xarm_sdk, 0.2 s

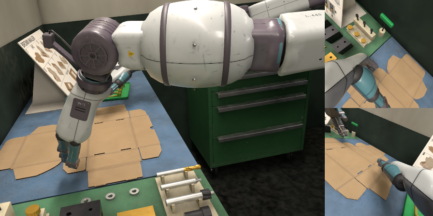R 999 -106 859, 2 19 -98, 91 40 9, 31, tips 73 128 92, 37 174 124, 6 184 133. L 1050 262 954, 21 -78 -59, -31 -62 72, 119, tips 21 14 152, 30 -130 154, 6 -130 154. Base. Camera 848 883 1243, 0 -93 -38, -100 3 -9
right.set_servo_cartesian([998.8, -106.5, 859.5, 174.5, -9.7, 114.9])
right.set_gripper_position(218)
right.move_thumb(72.7, 127.9, 91.8)
right.move_index(36.8, 173.7, 124.1)
right.move_middle(6.5, 184.0, 132.9)
left.set_servo_cartesian([1049.5, 261.8, 954.5, 129.4, -22.0, -2.1])
left.set_gripper_position(850)
left.move_thumb(21.4, 13.6, 151.9)
left.move_index(29.9, -129.6, 153.6)
left.move_middle(5.8, -130.1, 154.5)
base.move(0.0, 0.0, 0.0)

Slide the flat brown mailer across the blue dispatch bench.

right.set_servo_cartesian([999.4, -105.4, 857.9, 174.5, -9.7, 114.9])
right.set_gripper_position(228)
right.move_thumb(72.4, 128.0, 91.8)
right.move_index(37.3, 176.9, 119.2)
right.move_middle(6.5, 189.8, 126.0)
left.set_servo_cartesian([1050.2, 262.2, 953.4, 129.4, -22.0, -2.1])
left.move_thumb(21.4, 13.5, 151.9)
base.move(0.0, 0.1, 0.0)
